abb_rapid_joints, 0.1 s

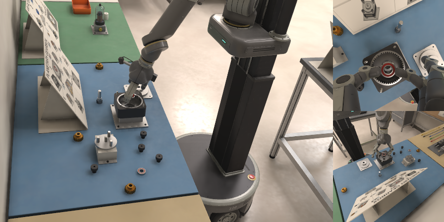R joints -39 46 -23 114 -4 18 145, 576 106 115, 22 -20 -95, -60 -80 3, 33, tips 0 -30 158, 30 95 176, 0 26 160, -30 97 176. Torso joints 886. Base. Camera 1038 1364 1044, -37 -72 -59, -92 37 12
MoveAbsJ [-38.8,45.9,-22.5,113.9,-3.7,17.6,145.5], vmax, fine, tool0;
g_MoveTo 32.6;
Set_thumb [0.0,-29.9,158.3];
Set_index [30.3,94.5,176.1];
Set_middle [0.0,25.9,160.5];
Set_ring [-30.3,97.0,175.8];
Set_torso [885.5];
Set_base [0.0,0.0,0.0];

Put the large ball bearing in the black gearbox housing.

MoveAbsJ [-38.8,46.2,-22.5,113.9,-3.5,17.4,145.6], vmax, fine, tool0;
g_MoveTo 17.6;
Set_thumb [0.0,-21.6,154.3];
Set_index [30.3,94.1,176.3];
Set_middle [0.0,11.3,154.1];
Set_ring [-30.3,96.6,175.9];
